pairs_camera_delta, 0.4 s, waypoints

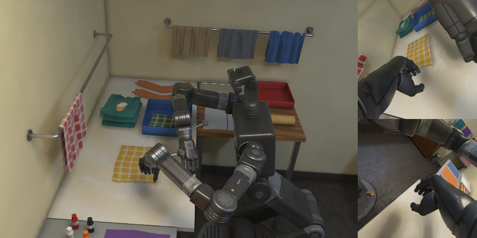R 54 216 1681, -4 83 55, 32 54 -78, 32, tips 15 23 124, 21 70 125, 4 70 125, -13 71 122, -27 73 110. L -108 240 1634, -5 83 55, 31 54 -78, 33, tips 15 -23 124, 21 -71 125, 4 -70 125, -12 -71 121, -28 -73 109. Base. Camera 1246, 4 -83 -55

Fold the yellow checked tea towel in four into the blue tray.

R: position x=-2 y=+0 z=+1 rotation rx=-0.3 ry=+0.0 rz=+0.0 grip=-1 thumb thumb_x=+0 thumb_y=+0 thumb_z=+0 ring ring_x=+0 ring_y=-1 ring_z=+0 little little_x=+0 little_y=+0 little_z=+0 | L: position x=-2 y=+0 z=+1 rotation rx=-0.1 ry=+0.1 rz=-0.1 grip=-1 thumb thumb_x=+0 thumb_y=+0 thumb_z=+0 middle middle_x=+0 middle_y=+0 middle_z=+0 little little_x=+0 little_y=+1 little_z=+0 | base forward=+55 left=-12 turn_left=-8.4
